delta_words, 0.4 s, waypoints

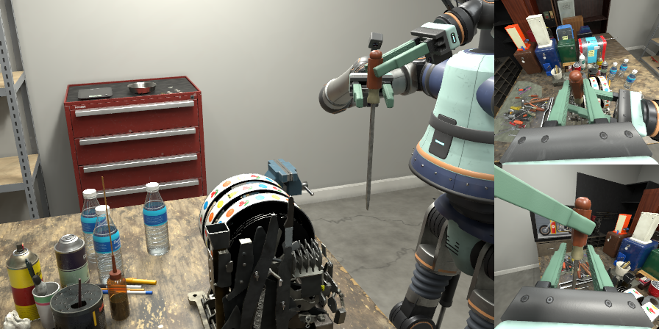R 220 218 878, -16 4 -99, -99 1 16, 40. L 223 163 893, -89 39 -22, -23 2 97, 25. Camera 1540, -1 35 94, 100 2 0

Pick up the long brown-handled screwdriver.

R left 1 tipaway 0 close 40 L right 0 close 25
